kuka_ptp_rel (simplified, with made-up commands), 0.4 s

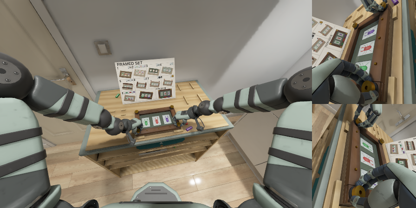R joints 136 21 8 113 -16 -14 -72, 466 -136 915, -1 0 -100, 40 92 0, 16, tips 13 25 104, 20 53 106, 5 55 105, -8 34 52. L joints 141 13 17 133 2 22 -32, 422 102 912, -1 0 -100, -85 53 1, 16, tips 15 -26 104, 20 -54 105, 4 -55 105, -8 -34 52. Torso joints 718. Base. Head 0 47. Camera 133 -1 1450, 68 0 -73, 0 -100 0

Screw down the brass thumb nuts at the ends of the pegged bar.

R: PTP_REL {A1 3.96, A2 -6.84, A3 7.63, A4 12.29, A5 21.81, A6 28.81, A7 45.79}
R: GRIP(1.4)
R: SET_ring({ring_x 0.0, ring_y 0.0, ring_z -1.6})
L: PTP_REL {A1 -4.68, A2 4.81, A3 -4.22, A4 -14.66, A5 -13.88, A6 -35.21, A7 -42.29}
L: GRIP(1.3)
L: SET_thumb({thumb_x -1.8, thumb_y 0.0, thumb_z 0.3})
L: SET_ring({ring_x 0.0, ring_y 0.0, ring_z -3.2})
SET_torso({t1 -0.9})
